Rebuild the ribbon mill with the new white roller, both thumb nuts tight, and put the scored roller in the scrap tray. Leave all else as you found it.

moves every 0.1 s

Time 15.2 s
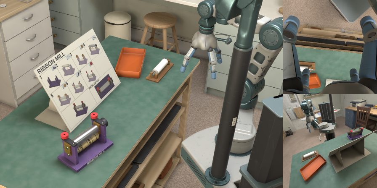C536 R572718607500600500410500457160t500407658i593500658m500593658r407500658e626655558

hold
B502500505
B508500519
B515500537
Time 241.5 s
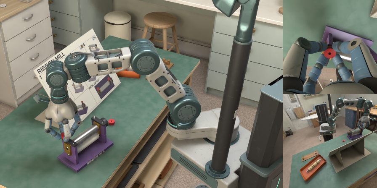C536 R438739514500600500591500542023t500479657i521500657m500521657r479500657e509663528

R501500500500473500500t500496500i504500500m500504500r496500500
R501500500500458500500t500497500
R500500500500447500500t500499500i503500500
R500500500500443500500
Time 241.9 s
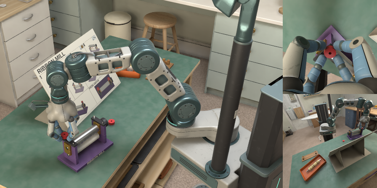C536 R439739514500600500554500584030t500475657i525500657m500524657r475500657e508663530

R500500500500442500500t500499500m500502500r499500500
R500499500500441500500i501500500r498500500
R500500500500441500500t500498500i501500500
R500500501500442500500
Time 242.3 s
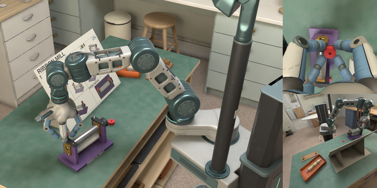C536 R438739514500600500471499596033t500474657i526500657m500526657r474500657e508664532

R500500501500442499500t500499501
R500500500500441499500
R500500500500441500500
R501499500500442500500
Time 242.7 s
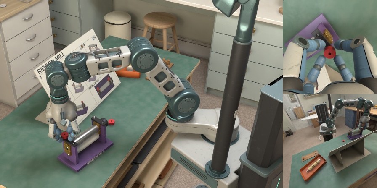C536 R438739514500600500408500539034t500473658i527500657m500526657r473500657e507665535

R501499500500442500500
R500500500500442500500
R500500500500442500500
R500500500500442499500
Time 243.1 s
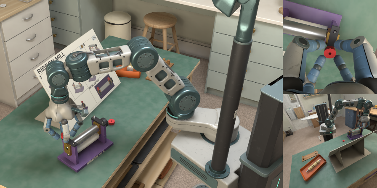C536 R439738514499600500410500456034t500473658i527500657m500526657r473500657e507666537

R500500500500441499500
R500500501500441500500
R500500500500442500500
R500500499500442500500
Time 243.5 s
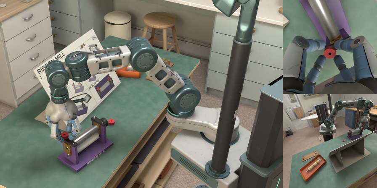C536 R439738514500600500475500403034t500473658i527500657m500526657r473500657e506667538

R500500500500442500500
R500499501500442500500
R501500501500445500500
R500501499500465500500
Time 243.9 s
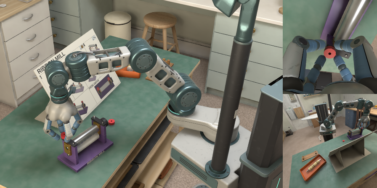C536 R439739514500600500556500417034t500473658i527500657m500526657r473500657e506669540

R500500500
hold
R500499500500500501500
hold
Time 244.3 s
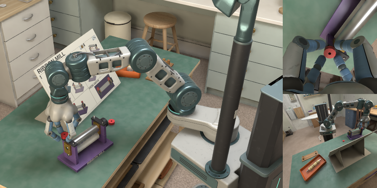C536 R438739514500600500565500424034t500473658i527500657m500526657r473500657e506669540

R501500500500500500500
hold
R500500500
Rt500506500i495500500m500496500r505500500
R500500500500501500500r509500500
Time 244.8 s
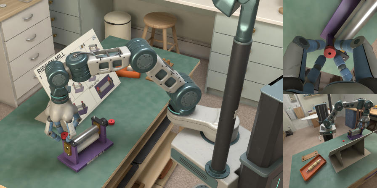C536 R439739514500600500565500424032t500474658i526500657m500526657r474500657e506669540

Rt500506500i495500500r504500501
R500500500500501500500t500501499i495500500m500496500r505500500
R500500500500504500500i499500500m500496501r499500500
R501500500500514500500t500502499i498500499m500500499r502500499
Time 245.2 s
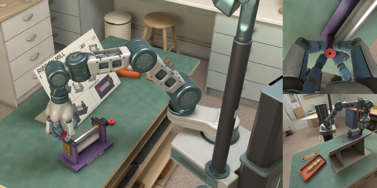C536 R438739514500600500562500422025t500477658i522500658m500522658r478500658e506669540

R500500500500526500500t500513494i483500491m500485492r518500491
R500500500500541500500t500523488i468500480m500470481r533500480
R500500500500552500500t500529482i460500470m500462472r541500469
R501499500500557500500t500527483m500463473r540500470
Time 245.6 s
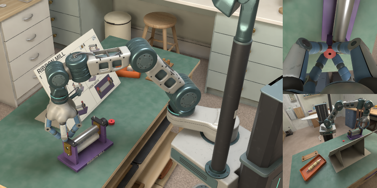C536 R438739514500600500511500401019t500481656i519500656m500519656r481500657e506668539

R500499500500558500500i461500472r539500471
R500499500500559500500
R501499500500559500500
R501499500500558500500
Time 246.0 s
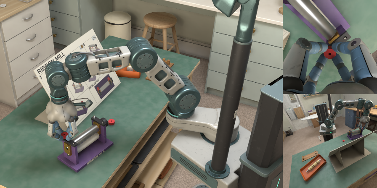C536 R438739514500600500432500427019t500481656i519500656m500519656r481500657e507666537

R500499500500558500500
R500499500500558500500
R501499500500559500500
R501499500500559500500
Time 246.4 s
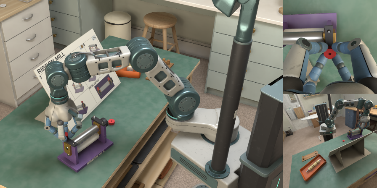C536 R438739514500600500400500504019t500481656i519500656m500519656r481500657e507665535

R501499500500558500500
R501499500500558501500
R501499500500558501500
R500499500500559500500
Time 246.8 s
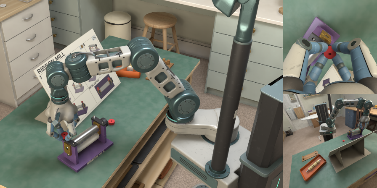C536 R438739514500600500438500578019t500481656i519500656m500519656r481500657e508664533

R500499500500559500500
R501499500500559500500
R501499500500559500500
R501499500500559500500
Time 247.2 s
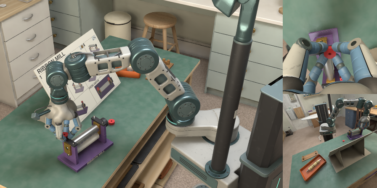C536 R438739514500600500518500598019t500481656i519500656m500519656r481500657e508664530

R501499500500557501500
R501499500500544501500t500526485i461499471m500463473
R501499500500530500500
R500500500500494500500
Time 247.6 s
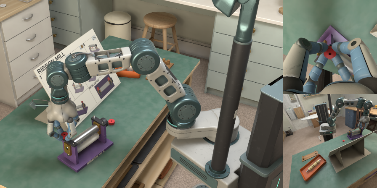C536 R438739514500600500572500570019t500481656i519500657m500519656r481500657e509663529

hold
hold
hold
hold
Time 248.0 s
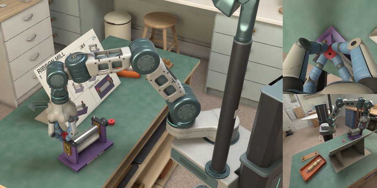C536 R438739514500600500562500579019t500481656i519500656m500519656r481500657e509663529

R501499500t500518490i471499481m500472482r529499481
R501498500t500506498i491500496m500491496r509500496
Rt500499500i501500500m500501500r499500500
R500496500t500497500i503500500m500503500r497500500
R501488501500498500500t500495500i505500500m500505500r494500500
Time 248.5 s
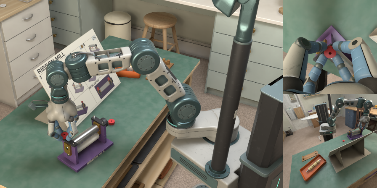C536 R438738514500600500562500579025t500478657i522500657m500522656r478500657e509663529

R503480504500494500500t500481500i519500500m500520500r480500500
R512480516500483500500t500481500i519500500r480500500
R522485530500471500500t500486500i514500500r486500500
R530492541500462500500m500505501
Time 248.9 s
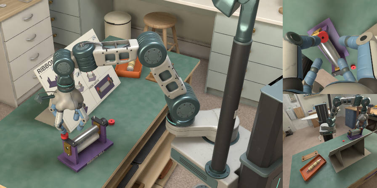C536 R445731523499600500534501594062t500459657i540500657m500541657r460500657e514659534

R533498545500456499500t500499501
R533502545500451499500
R533503545500449499500
R534503545501447499500
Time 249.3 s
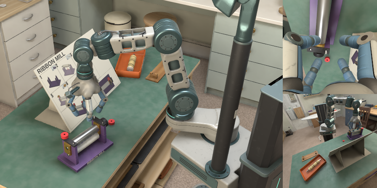C536 R459731542499600500464500593063t500459658i541500657m500541658r459500657e528654547

R533503545501446500500
R533505545500446499500
R532510544500447499500
R527523537500449499500
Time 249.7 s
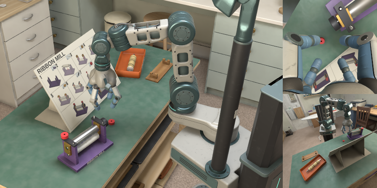C536 R472735561499600500408499540063t500459658i541500657m500541658r459500657e541651559

R521537528500451499500
R514547518501454499500
R508548511501459500500
R504540505500469500500m500501500
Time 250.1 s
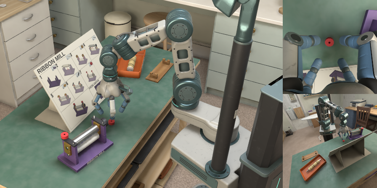C536 R477754569500600500403500477063t500459658i541500657m500541658r459500657e540652566

R501529502500480500500
R500515500500490500500
hold
hold
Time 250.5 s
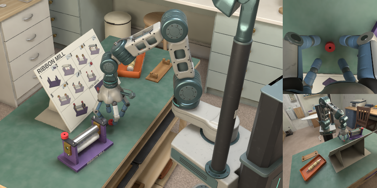C536 R477760569500600500407500464064t500459658i541500657m500542658r459500657e536653567

hold
R499508500t500507500i494500500m500493500r506500500
R499516501500500501500t500513500i488500500m500487500r512500500
R499518501t500513500i488500500m500487500
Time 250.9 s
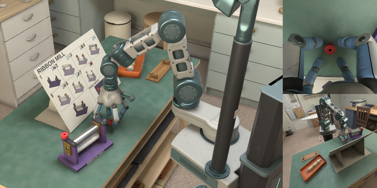C536 R477764569500600500407500464046t500468658i534500657m500534658r466500657e534654567

R499515500t500513500i488500500m500487500r512500500
Rt500512500i488500500m500487500r512500500
R500503500t500506500i488500500m500492500r512500500
Rt500505499i495500500m500494499r505500500
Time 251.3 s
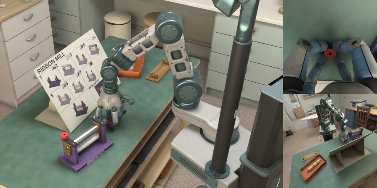C536 R477768569500600500407499464024t500479658i521500658m500522659r479500658e531655567

Rt500502499i498500500m500497499r501500500
Rt500507497i493500496m500490495r507500496
R500498500t500511495i486500493m500483492r514500493
R500489500500495500500t500514493i482500490m500479489r518500490
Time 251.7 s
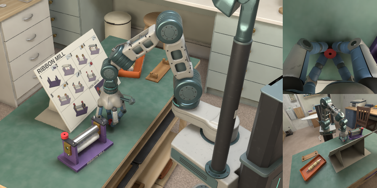C536 R477767569500600500407500464021t500481657i520500657m500521658r480500657e531655567

R500479499500487500500t500513494m500480490r517500491
R500470498500471500500i483500491
R498466497501457500500t500512494
R497466496501449500500
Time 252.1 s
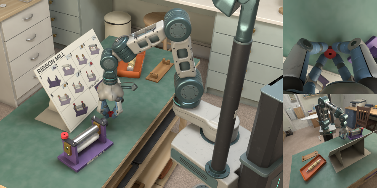C536 R476754568499600500434500424020t500481657i520500657m500521658r480500657e539653568

R496468493500447499500
R494471490500447499500
R492474487500447500500
R491478484500447500500
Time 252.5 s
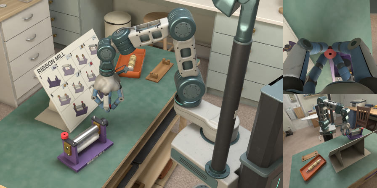C536 R474742563499600500507500400020t500481657i520500657m500521658r480500657e542652568

R489481482500447500500
R487484479500447500500
R485486476501447500500
R484489473501447500500
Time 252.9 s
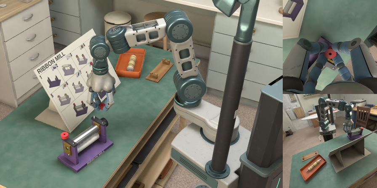C536 R468735554500600500576501434020t500481657i520500657m500521658r480500657e539653566

R484491472500449500500
R487497477500457500500
R490502483500468500500
R494503491500483500500
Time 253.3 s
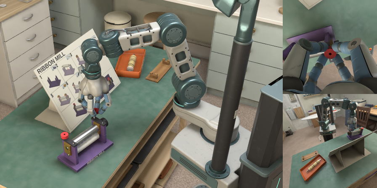C536 R463734545500600500599500485020t500481657i520500657m500521658r480500657e532655562

hold
hold
R501500500
hold
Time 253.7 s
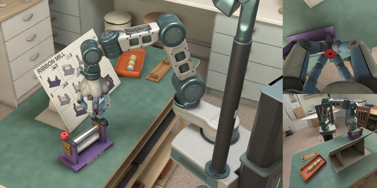C536 R463734544500600500599500487020t500481657i520500657m500521658r480500657e532655562

R499502499499500500500
R497503499499500499500
R497504499
R499504499
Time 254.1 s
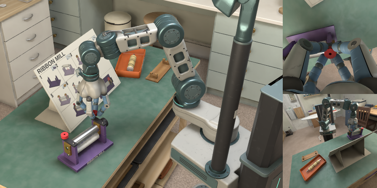C536 R462736544501600500599499487020t500481657i520500657m500521658r480500657e530656561

R500504500
R500504500
R500505500
R500504500
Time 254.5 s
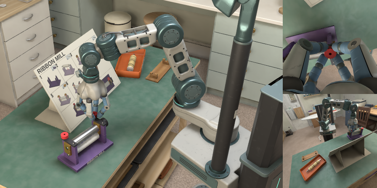C536 R462738544501600500599499487020t500481657i520500657m500521658r480500657e530656561

R501503500
hold
R500500500
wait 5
R501500500500502500500
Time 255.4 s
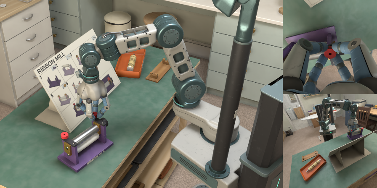C536 R462738544501600500599499486020t500481657i520500657m500521658r480500657e530656561

R501500500500514500500
R501500500500528500500
R501500500500542500500
R501500500500553500500
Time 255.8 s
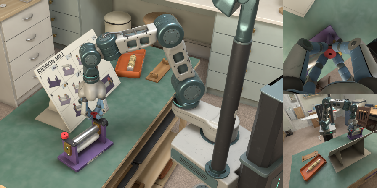C536 R462738544500600499582499443020t500481657i520500657m500521658r480500657e530656561

R501500499500558499500
R500500499500558499500
R500500499501558499500
R500500499501558500500
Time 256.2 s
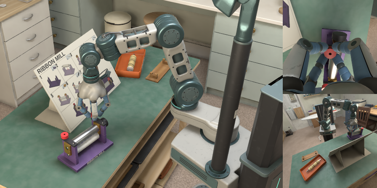C536 R462738544501600500510500401020t500481657i520500657m500521658r480500657e530655559

R500500499500558500500
R500500499500559500500
R500500499500559499500
R499500499500558499500
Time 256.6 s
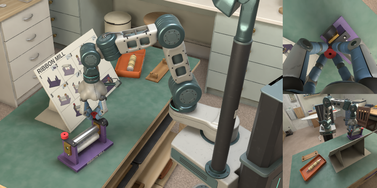C536 R462738544501600499431500428020t500481657i520500657m500521658r480500657e531654557

R499500499500558499500
R499500499501558500500
R499500500501558500500
R499500500500559500500
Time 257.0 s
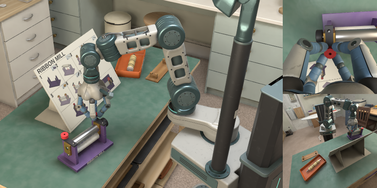C536 R462738544501600500400501505020t500481657i520500657m500521658r480500657e531653554

R499500500500559500500
R499500500500558500500
R499500500500558500500
R499500500500559499500
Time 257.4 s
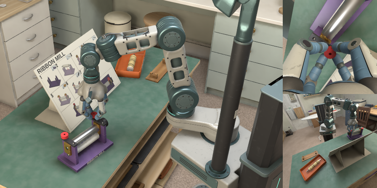C536 R462738544500600499439501579020t500481657i520500657m500521658r480500657e531653551

R499500500500559499500
R500500500501558500500
R500500500501558500500
R500500501500558500500
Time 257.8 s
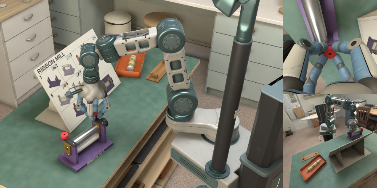C536 R462738544501600499520501598020t500481657i520500657m500521658r480500657e531653547

R500500501500558500500
R500500500501558499500
R500500500501559499500
R501500500500555500500
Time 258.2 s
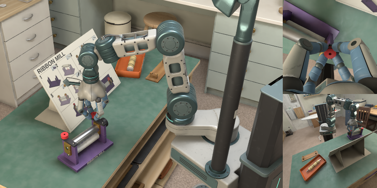C536 R462738544501600499587500549020t500481657i520500657m500521658r480500657e531653542

R501500500500534500500
R501500500500512500500
hold
hold
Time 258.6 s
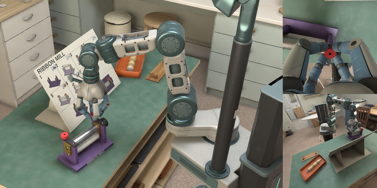C536 R462738544500600499595500530020t500481657i520500657m500521658r480500657e531653541

Rt500509497i487501494m500485493r513501494
R501500500500497500500t500503499i496500498m500495498r504500498
R501500500500486500500t500499500i501500500m500501500r499500500
R501500500500472500500t500497500i503500500m500503500r497500500
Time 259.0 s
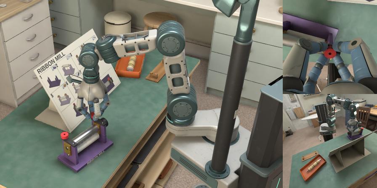C536 R462738544500600499590500543024t500479658i521500657m500522658r478500657e531653541

R500500500500458500500t500495500i505500500m500505500r495500500
R500500500500447500500t500494499i506500500m500506500r494500500
R500500500499442500500i504500500m500504500r496500500
R500500501499441500500
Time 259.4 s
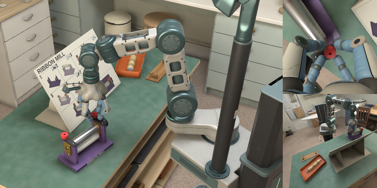C536 R462738544501600500534500594035t500473657i527500657m500527658r473500657e531653545

R500500501500441501500t500499500
R500500500500441501500
R500500500499442500500
R500500500499442500500
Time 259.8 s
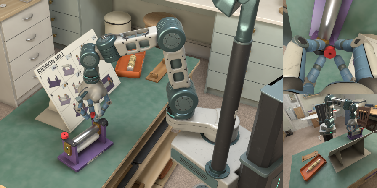C536 R462738544500600500451501587036t500473657i527500657m500527658r473500657e531653549

R500500500500441500500
R500499500500441500500
R500499500500441500500
R500500501500442500500
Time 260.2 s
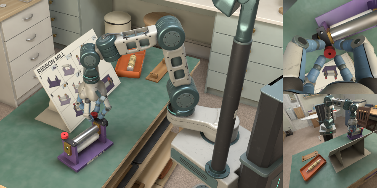C536 R462738544500600500402500518036t500473657i527500657m500527658r473500657e531653552

R500500500500442500500
R500500500499441500500
R500500500499441500500
R500500500500441501500
